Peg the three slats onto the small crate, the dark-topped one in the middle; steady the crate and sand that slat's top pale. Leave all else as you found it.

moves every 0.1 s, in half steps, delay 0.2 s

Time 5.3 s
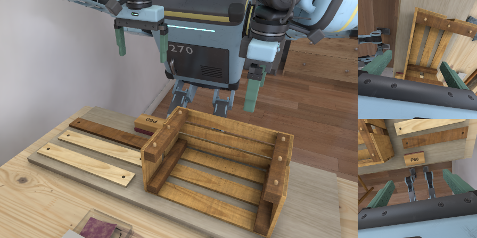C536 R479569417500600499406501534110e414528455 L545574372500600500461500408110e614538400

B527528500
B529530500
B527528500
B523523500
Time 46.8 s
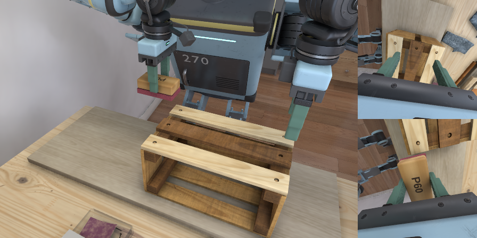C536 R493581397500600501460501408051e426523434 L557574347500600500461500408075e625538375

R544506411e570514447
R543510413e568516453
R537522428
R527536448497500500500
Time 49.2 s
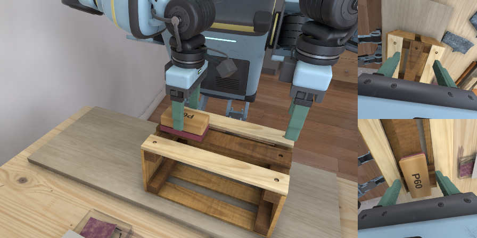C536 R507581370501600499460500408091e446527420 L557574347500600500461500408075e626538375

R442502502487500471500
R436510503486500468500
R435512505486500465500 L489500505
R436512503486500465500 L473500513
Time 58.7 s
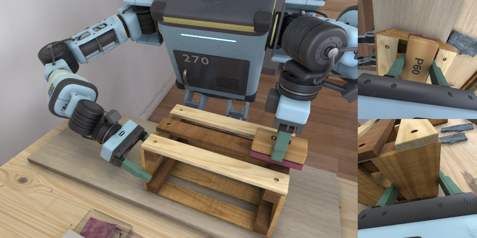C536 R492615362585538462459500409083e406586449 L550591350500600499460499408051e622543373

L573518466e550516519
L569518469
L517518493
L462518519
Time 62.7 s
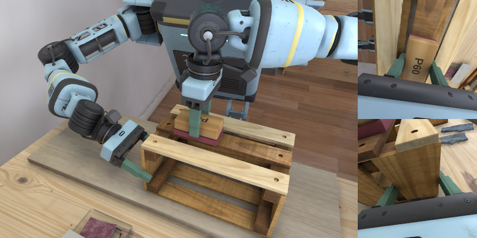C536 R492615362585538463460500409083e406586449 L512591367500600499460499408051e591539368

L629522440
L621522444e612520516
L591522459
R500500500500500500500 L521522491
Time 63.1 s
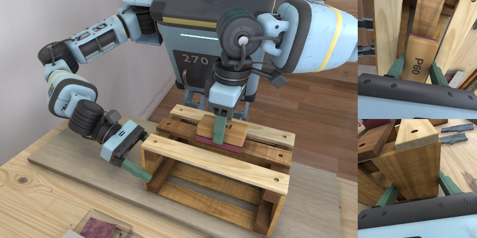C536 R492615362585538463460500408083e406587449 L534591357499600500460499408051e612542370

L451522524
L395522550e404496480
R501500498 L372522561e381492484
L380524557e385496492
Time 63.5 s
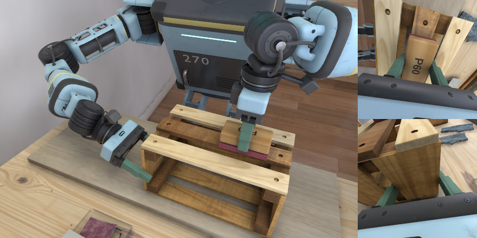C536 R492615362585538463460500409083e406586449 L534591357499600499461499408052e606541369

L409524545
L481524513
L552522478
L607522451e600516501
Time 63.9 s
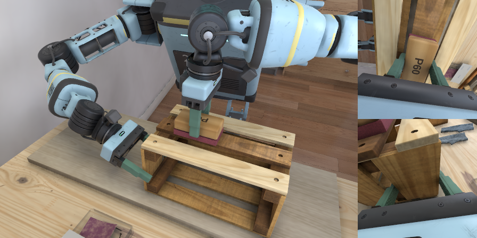C536 R492615362585538463460500409083e406586449 L512591367500600499460499408051e590539368

L628522442e619520509
L620522446e606522514
L594522459e580518516
L521522491
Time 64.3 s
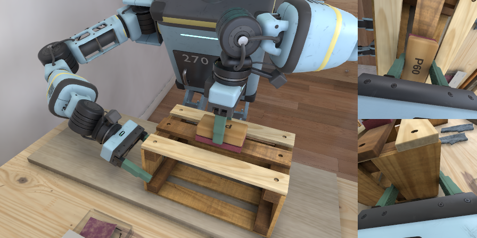C536 R492615362585538462460500409083e406587449 L534591357499600500460499408051e612542370

L451522524
L395522550
L374522559e384496483
L382524555e385496492
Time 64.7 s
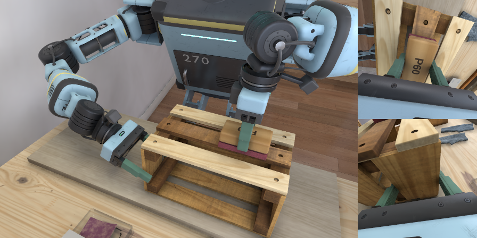C536 R492615362585538462460500409083e406586449 L534591357499600499461499408051e606541369

L410524544e412498499
L479524512
L552522478
L608522452
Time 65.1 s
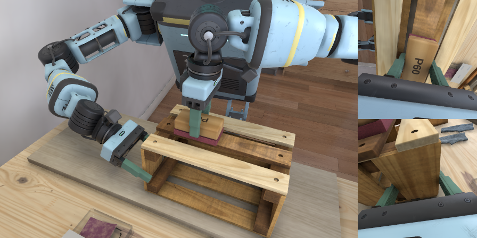C536 R492615362585538462460500409083e406586449 L512591366500600499460499408051e590539368

L631522441e617524508
L621522444e612520516
L592522458e580518516
L520522492e518508503
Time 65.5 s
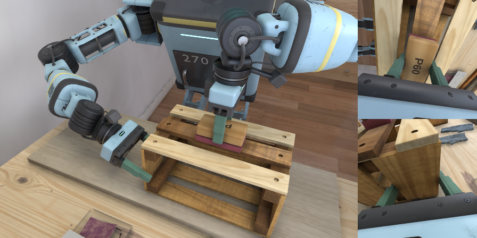C536 R492615362585538462460500409083e406586449 L534591357499600500460499408051e613542370

L451522524
L395522550
L371522560
L380524557e385494492
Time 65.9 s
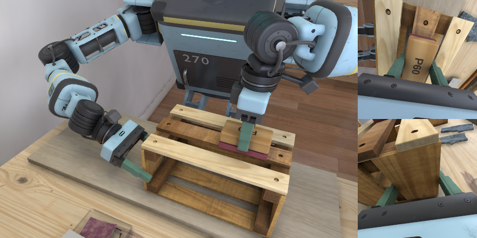C536 R492615362585538462460500409083e406586449 L534591357499600499460499408052e607541369

L410524544
L479524512
L552522478
L608522452
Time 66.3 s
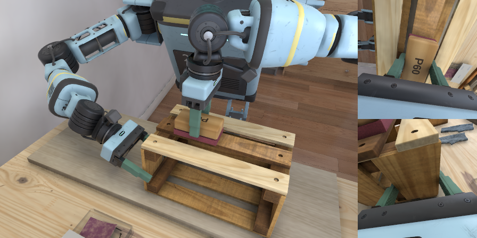C536 R492615362585538462460500409083e406586449 L512591367500600499460499408051e590539368

L631522441e619520509
L621522444e607520515
L592522458e582516517
L521522491
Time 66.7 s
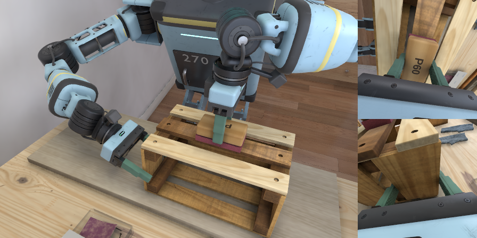C536 R492615362585538462460500409083e406586449 L534591357499600500460499408051e613542370

L451522524
L396522549
L371522560e380496483
L380524557e385494492
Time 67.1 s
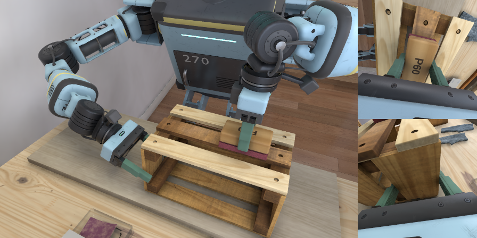C536 R492615362585538462460500409083e406587449 L534591357499600499460499408051e606541369

L405524547
L445524529
hold
L494524505
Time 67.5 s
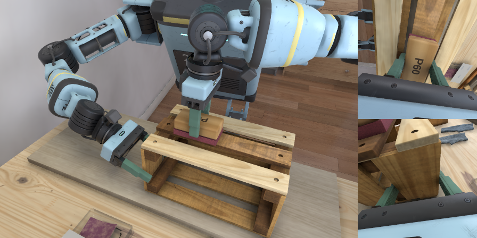C536 R492615362585538462460500409083e406586449 L511591367500600499460499408051e588539368

hold
L495522504
L492510504
L486498510
L464496519
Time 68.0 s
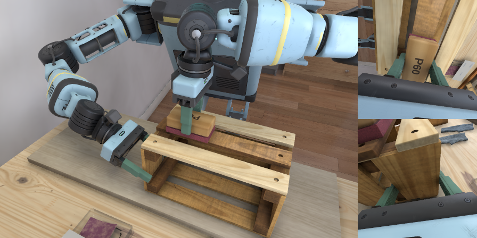C536 R492615362585538462460500409083e406586449 L510591367500600499460499408051e587539368

L443496525
L433502531e432496513
L436508531e435496515
L452514522e453504511
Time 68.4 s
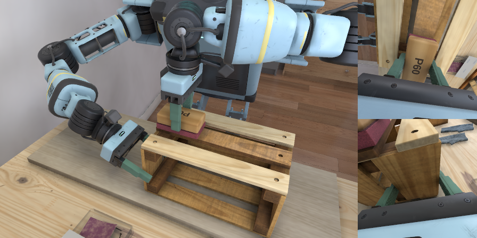C536 R492615362585538463460500408083e406586449 L501590372500600500460501408051e576539370

L475522511e475510504
L515524493e517510493
L551524477
L576524466
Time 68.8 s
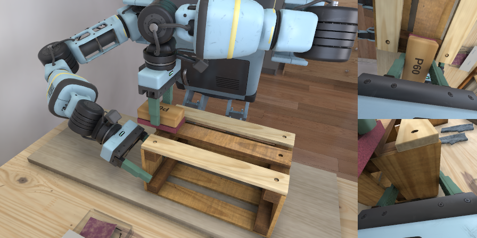C536 R492615362585538463460500408083e406587449 L493591375500600499460499408051e571538371

L573524466
L521524491
L466524517e465506504
L432524533e432502513
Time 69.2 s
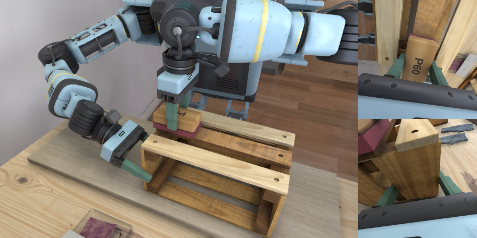C536 R492615362585538463460500408083e406587449 L505591370499600499460499408051e581539369

L433524531
L486524510
L542524483
L576524466
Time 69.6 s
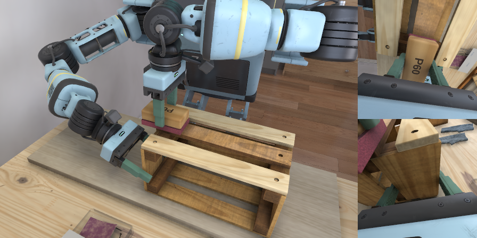C536 R492615362585538463460500408083e406586449 L494591375500600499460499408051e571538371

L573524466
L521524491e516510494
L464524516e462506505
L431524531e430508511
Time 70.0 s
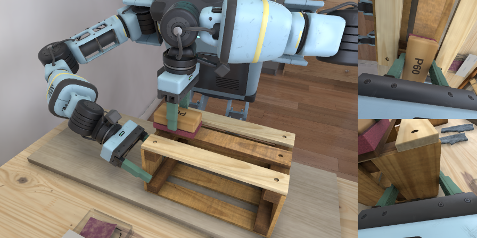C536 R492615362585538463460500408083e406587449 L505591370499600499460499408051e581539369

L432524533e433506514
L486524510
L544524483
L576524466
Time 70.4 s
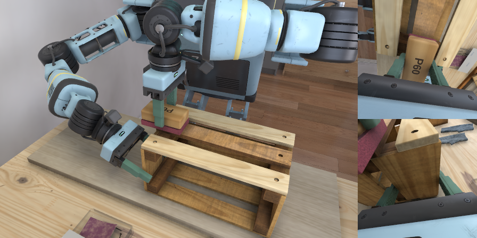C536 R492615362585538463460500409083e406586449 L493591375500600499460499408051e571538371

L573524466
L521524491
L464524516e459506505
L432524533e429502513
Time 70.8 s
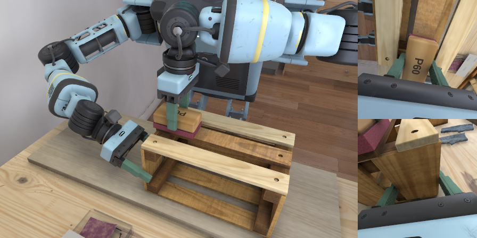C536 R492615362585538462460500409083e406586449 L505591370499600499460499408051e581539368

L434524534
L486524510
L542524483
L576524466
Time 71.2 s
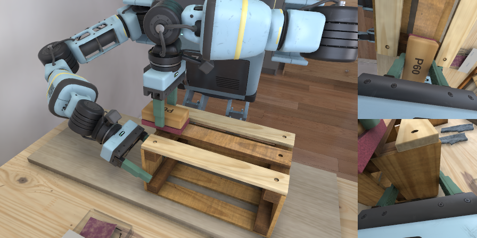C536 R492615362585538462460500409083e406586449 L494591375500600499460499408051e571538371

L573524466e568514485
L521524491e518506496
L464524516
L431524531
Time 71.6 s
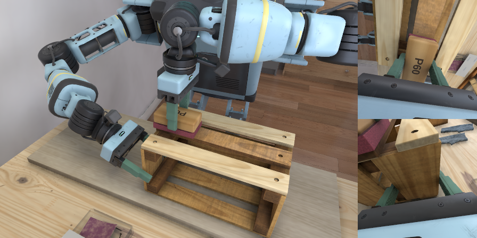C536 R492615362585538462460500409083e406587449 L505591370499600499460499408051e581539369

L432524533
L486524510
L543524484e544508487
L576524466e574508482
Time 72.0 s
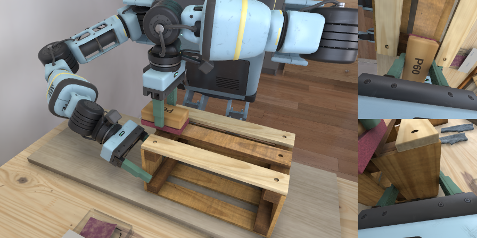C536 R492615362585538462460500409083e406586449 L493591375500600499460499408052e571539371

L574524465
L521524491
L464524519
L429524533
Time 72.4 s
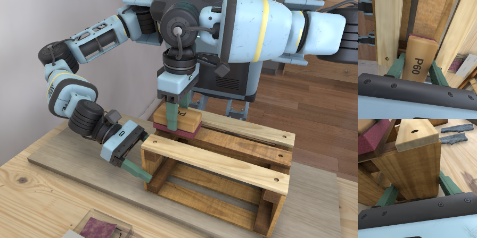C536 R492615362585538462460500409083e406587449 L505591370499600499460499408051e581539369

L433524531e433506514
L486524510
L543524484
L576524466
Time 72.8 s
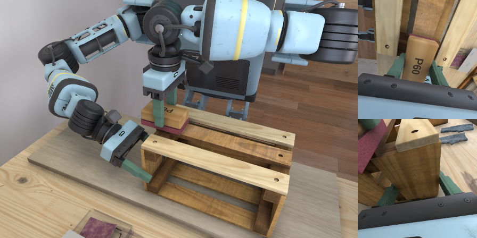C536 R492615362585538462460500409083e406586449 L494591375500600499460499408051e571538371

L578524463
L551524477
L524524490
hold
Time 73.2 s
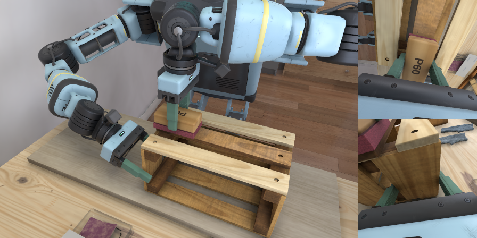C536 R492615362585538462460500409083e406586449 L506591369499600499460499408051e584540368

hold
R500500500501500498513 L511524495502500497526
hold
hold
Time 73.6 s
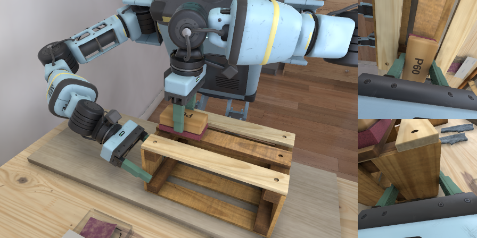C536 R492615362585538462460500409083e406586449 L506591369499600499460499408052e584540368

hold
hold
hold
R490496503 L500488500e500490503
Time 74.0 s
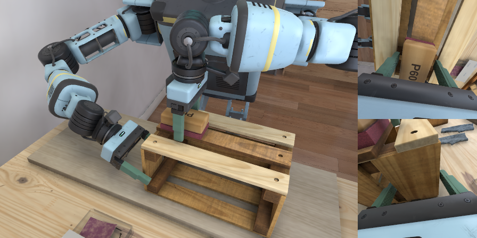C536 R492615362585537463460500409096e406587449 L508594369501600500460501408078e584541368

R475490511 L500470500e498478506
R460480518500500503479 L510448497e510472507
R450472521502500504500 L525430489e524468507
R456460520505500511500 L551436477e545474505
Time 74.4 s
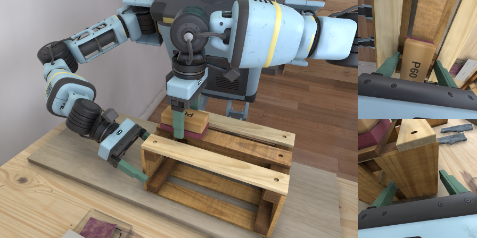C536 R489614364585538463460500409095e403585453 L508589369500600500460501408078e585537369

R468448514509500521500 L574460465e569488503
R483440507513498529500 L591482459e582502502
R487436505516498533500 L596492456e585510505
R487434505516500533500 L596494456e585512509
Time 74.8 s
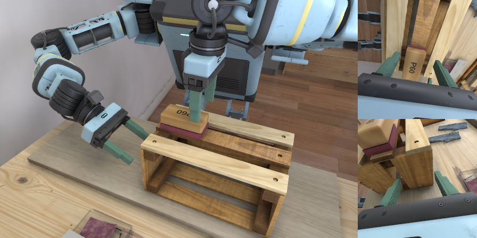C536 R480604367579549465459500409075e399571454 L521578363500600501460501408078e599534370

R487432505516500533500 L596494456e586512515
R494438505516500533500 L592492458
R504442505516500533500 L586494459498500499500
R515452503516500533500 L572496465
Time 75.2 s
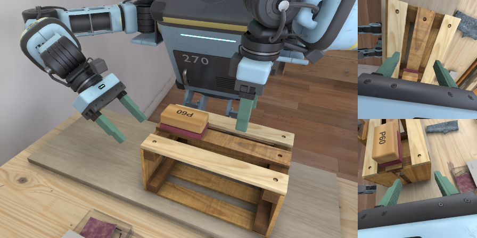C536 R477589369564571472460500409075e402553449 L542576354500600501460501408078e617537373

R529462501516498536500e552424451 L551496477
R546470501516498536500 L529498487
R559478500516500533500
R567484499516500533500 L501500498
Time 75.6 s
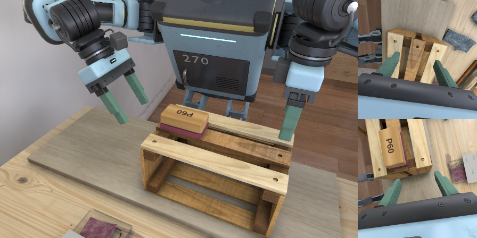C536 R482579370542589481460500408075e413538439 L557575347500600500460500408078e626539375

R570486499516500533500
R570486499514500532500e605452450
R567486499512500531500e609456458
R556488501511500525500
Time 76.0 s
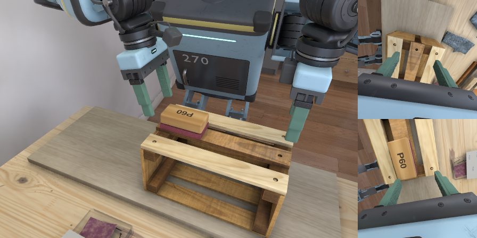C536 R497576370518598492460500409075e434527426 L557575347500600500460501408078e626539375

R539492501509500519500
R520496500505500511500
R508498499
hold
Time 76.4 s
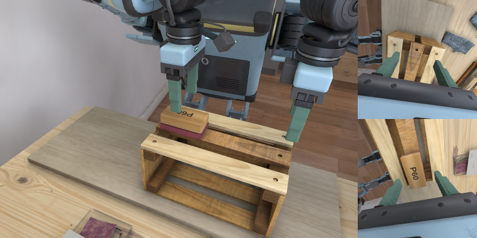C536 R508573370501600500459500409075e450523421 L557575347500600500460500408078e626539375

R500500500
hold
R500506503
R497520508
R496532509
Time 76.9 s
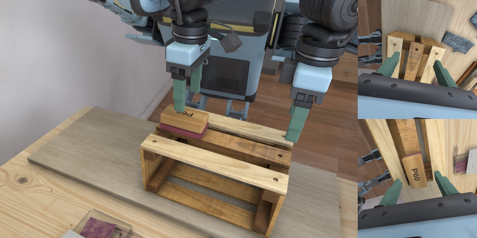C536 R508573370500600500460500409075e450523421 L557575347500600500460500408078e626539375

R496540509
R498544506e493512495
R499542502
R500532500
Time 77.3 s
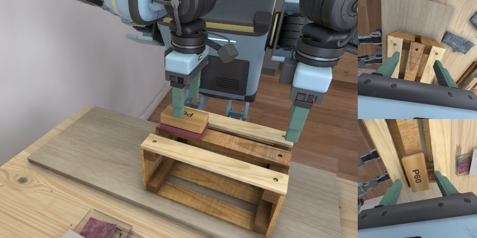C536 R507581372500600500459500409075e447526420 L557575347500600500460500408078e626539375

R500526500
R500520500
hold
hold
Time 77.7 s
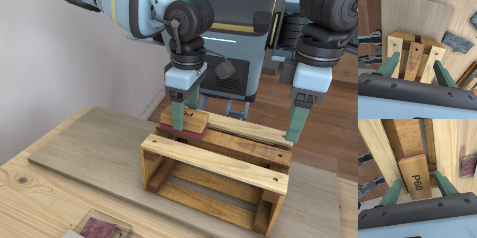C536 R507588372500600500460500409075e446528419 L557575347500600500460501408078e626539375

R500498500500500500460
R500498500500500500460
R500500500500500500460
R500500500500500500460
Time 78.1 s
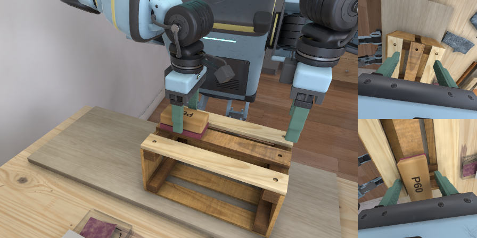C536 R507588372500600500460500409061e446528419 L557575347500600500460500408078e626539375

R500500500500500500490
R500500500500500500490
R500500500500500500490
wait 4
R499480502
R497458505
R486448527e484468523
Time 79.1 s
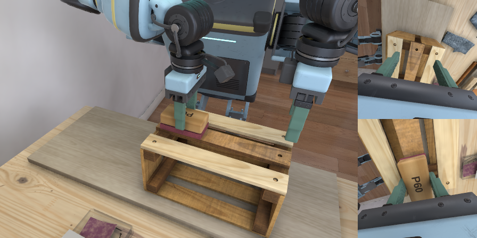C536 R507588372500600500460500409051e446528420 L557575347500600500460501408078e626539375

R473452552e462464536
R458468576e440472546
R450492590e423496546
R448504596e419514545
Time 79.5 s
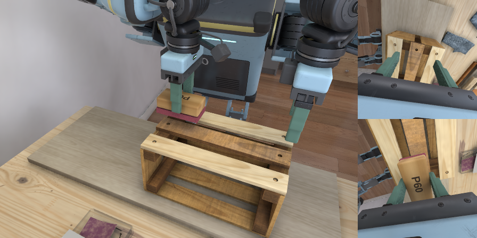C536 R503577380500600499460499409051e438521427 L557575347500600500460501408078e626539375

R450508594
R451518593
R453534589
R460558577
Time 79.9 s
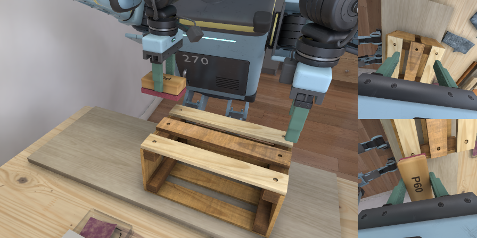C536 R492579400500600499459499409051e421524438 L557575347500600500460501408078e626539375

R470578559e459532527
R483594537e477538505
R493602517e488548486
R498606506e495550477
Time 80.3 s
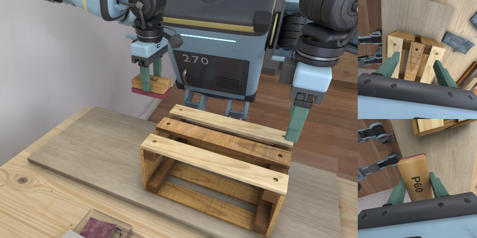C536 R483593415500600499460499409051e412531444 L557575347500600500460500408078e626539375

R499604502
R499592502
R500574500
R500552500
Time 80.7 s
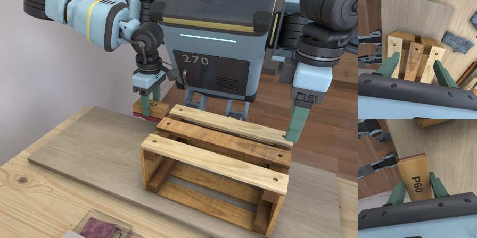C536 R483616416500600500459500409051e412543438 L557575347500600500460500408078e626539375

R500534500
R500516500
hold
hold
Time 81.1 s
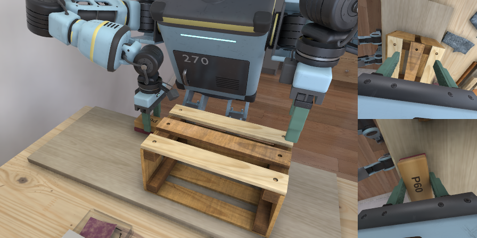C536 R483626416500600500460500409052e412548436 L557575347500600500460500408078e626539375

R500506500500500500527 L500486500
R500504500 L500472500
R500488500 L500464500
R500466500e501474506 L500464500e494478505
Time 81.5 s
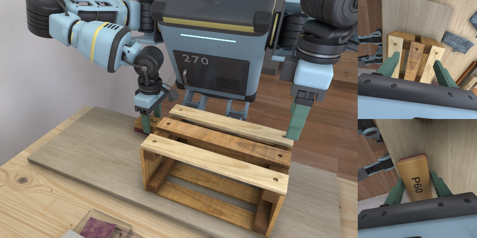C536 R483627416500600500460500409074e412548436 L557572347500600500460500408078e625538375

R500446500e498460513 L500464500
R500430500e497458518 L500466500
R500420500e498456520 L500466500
R501416498e499454522 L500472500
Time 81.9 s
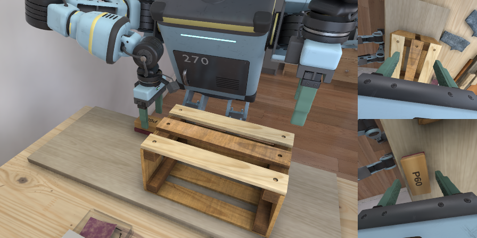C536 R483616416500600499460499409079e411541439 L557564347500600500460500408078e624534376

R501420498e500458520 L500484500
R500432500e499466519
R500452500
R500468500
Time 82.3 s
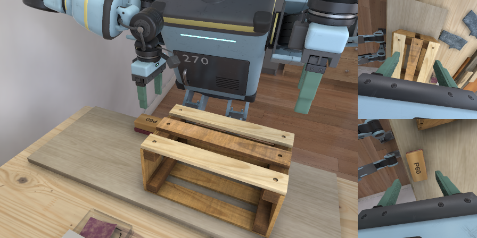C536 R483598416500600499460499409079e411532444 L557560347500600500460500408078e623532376

R498484499
R498496499
hold
hold
